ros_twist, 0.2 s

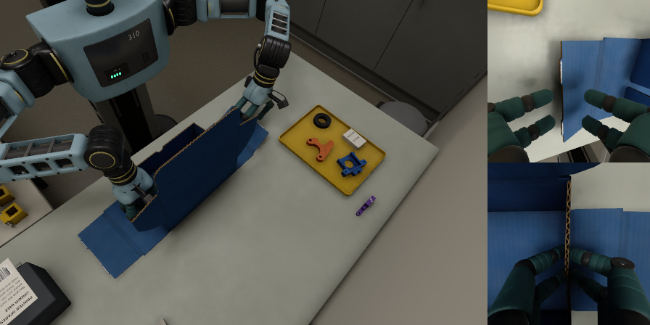R 490 -204 23, 27 3 -96, 9 -100 -1, 0, tips 18 -7 130, 19 5 120, -19 7 128, -19 -7 128. L 454 173 29, 2 -32 -95, 8 -94 33, 32, tips 18 24 109, 19 -24 109, -19 -24 109, -19 24 109. Base. Camera 830 -255 739, -34 38 -86, 68 73 6

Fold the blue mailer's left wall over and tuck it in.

right_twist: {linear: {x: 0.000, y: 0.000, z: 0.000}, angular: {x: 0.00, y: 0.00, z: 0.00}}
right_gripper: {position: 0.000}
right_thumb: {thumb_x: 0.000, thumb_y: 0.000, thumb_z: 0.000}
right_index: {index_x: 0.000, index_y: 0.000, index_z: 0.000}
right_middle: {middle_x: 0.000, middle_y: 0.000, middle_z: 0.000}
right_ring: {ring_x: 0.000, ring_y: 0.000, ring_z: 0.000}
left_twist: {linear: {x: 0.001, y: 0.003, z: -0.004}, angular: {x: 0.00, y: -0.03, z: -0.02}}
left_gripper: {position: 0.033}
left_thumb: {thumb_x: 0.000, thumb_y: 0.000, thumb_z: 0.000}
left_index: {index_x: 0.000, index_y: 0.000, index_z: 0.000}
left_middle: {middle_x: 0.000, middle_y: 0.000, middle_z: 0.000}
left_ring: {ring_x: 0.000, ring_y: 0.000, ring_z: 0.000}
cmd_vel: {linear: {x: 0.000, y: 0.000}, angular: {z: 0.00}}
